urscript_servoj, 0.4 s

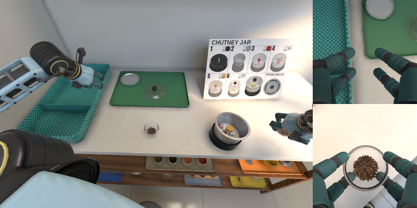R joints 62 42 -62 95 -136 82 -32, 613 -222 96, 52 -9 -85, -20 -98 -1, 51, tips 19 -32 131, 19 35 131, -19 27 130, -19 -24 130. L joints 109 124 -98 135 -113 74 -53, 362 503 175, 52 24 -82, 42 -91 0, 29, tips 19 22 131, 19 -23 131, -19 -22 131, -19 22 131. Torso joints 687. Base. Head 32 48. Camera 118 43 545, 56 36 -74, 54 -84 0
servoj([1.0838, 0.7362, -1.0866, 1.6606, -2.3747, 1.4225, -0.5609]) # right
rq_move(140) # right
set_thumb([0.019, -0.032, 0.131]) # right
set_index([0.019, 0.035, 0.131]) # right
set_middle([-0.019, 0.027, 0.130]) # right
set_ring([-0.019, -0.024, 0.130]) # right
servoj([1.9043, 2.1605, -1.7129, 2.3481, -1.9668, 1.2973, -0.9301]) # left
rq_move(189) # left
set_thumb([0.019, 0.022, 0.131]) # left
set_index([0.019, -0.023, 0.131]) # left
set_middle([-0.019, -0.022, 0.131]) # left
set_ring([-0.019, 0.022, 0.131]) # left
set_torso([0.687])
set_base([0.000, 0.000, 0.0000])
set_head([0.5659, 0.8377])

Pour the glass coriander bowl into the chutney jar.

servoj([1.2798, 0.3640, -1.0756, 1.4179, -2.1874, 1.9118, 0.0358]) # right
rq_move(173) # right
set_thumb([0.019, -0.015, 0.127]) # right
set_index([0.019, 0.011, 0.126]) # right
set_middle([-0.019, 0.016, 0.127]) # right
set_ring([-0.019, -0.018, 0.128]) # right
servoj([1.9049, 2.1618, -1.7111, 2.3487, -1.9646, 1.2982, -0.9317]) # left
rq_move(190) # left
set_middle([-0.019, -0.023, 0.131]) # left
set_base([0.000, 0.000, -0.0002])
set_head([0.5634, 0.8362])
